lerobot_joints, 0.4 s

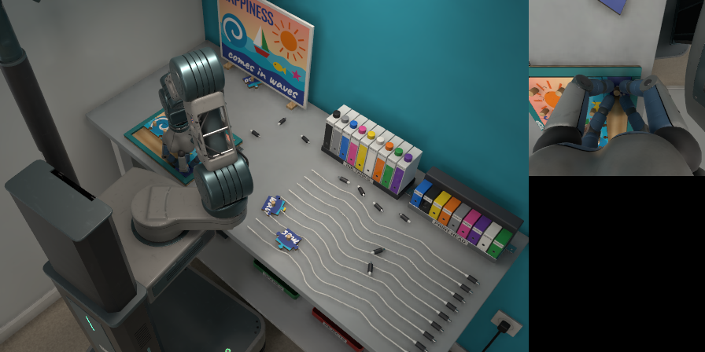R joints 53 -117 14 133 0 33 -64, 283 127 38, 0 0 -100, -62 78 0, 21, tips 0 -20 157, 19 0 157, 0 20 157, -19 0 157. Torso joints 561. Base. Camera -429 -682 1270, 51 37 -77, 60 -80 1
{"j1.pos": 52.7, "j2.pos": -117.3, "j3.pos": 14.0, "j4.pos": 132.5, "j5.pos": -0.1, "j6.pos": 33.4, "j7.pos": -64.0, "grip.pos": 13, "thumb_x.pos": 0.0, "thumb_y.pos": -20.1, "thumb_z.pos": 157.3, "index_x.pos": 18.9, "index_y.pos": 0.0, "index_z.pos": 157.3, "middle_x.pos": 0.0, "middle_y.pos": 20.1, "middle_z.pos": 157.4, "ring_x.pos": -18.9, "ring_y.pos": 0.0, "ring_z.pos": 157.3, "t1.pos": 561.4, "forward.pos": 0.0, "left.pos": 0.0, "turn_left.pos": 0.0}

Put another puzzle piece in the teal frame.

{"j1.pos": 58.0, "j2.pos": -115.1, "j3.pos": 6.6, "j4.pos": 135.6, "j5.pos": 0.0, "j6.pos": 37.6, "j7.pos": -60.7, "grip.pos": 14, "thumb_x.pos": 0.0, "thumb_y.pos": -20.6, "thumb_z.pos": 157.4, "index_x.pos": 20.3, "index_y.pos": 0.0, "index_z.pos": 157.3, "middle_x.pos": 0.0, "middle_y.pos": 20.4, "middle_z.pos": 157.5, "ring_x.pos": -19.7, "ring_y.pos": 0.0, "ring_z.pos": 157.4, "t1.pos": 561.4, "forward.pos": 0.1, "left.pos": 0.0, "turn_left.pos": 0.0}
